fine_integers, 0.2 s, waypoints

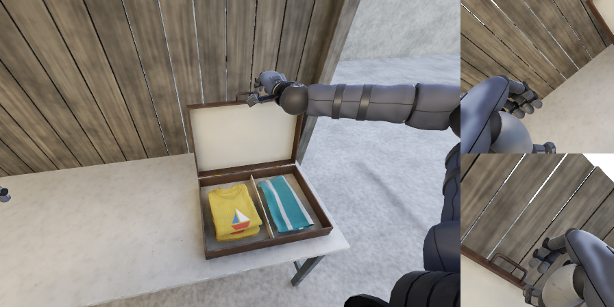R 697 -309 538, 64 -6 -77, 77 -8 64, 24, tips 16 29 124, 23 67 125, 6 68 125, -10 40 66, -21 39 59. L 419 330 534, 26 0 -97, -95 17 -26, 50, tips 15 -15 124, 21 -79 125, 4 -79 125, -13 -79 122, -27 -81 109. Base. Head -17 43. Camera 129 -25 843, 70 -22 -68, -30 -96 0
69662,-30864,53827,19007,17132,6200,2375,1574,2880,12354,2331,6742,12469,597,6767,12468,-957,4037,6559,-2148,3886,5919,41897,33034,53365,-18842,22420,-2499,4965,1503,-1462,12423,2113,-7919,12514,389,-7936,12544,-1279,-7948,12162,-2733,-8147,10884,0,0,0,-3000,7514

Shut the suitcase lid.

73664,-31537,53520,19281,17231,5897,2975,1535,2449,12466,2406,6949,12577,597,6910,12540,-958,4046,6667,-2111,3928,5973,41943,33039,53337,-18847,22431,-2496,4973,1508,-1453,12423,2109,-7925,12512,393,-7942,12540,-1276,-7967,12165,-2728,-8166,10882,-2,0,4,-3000,7514
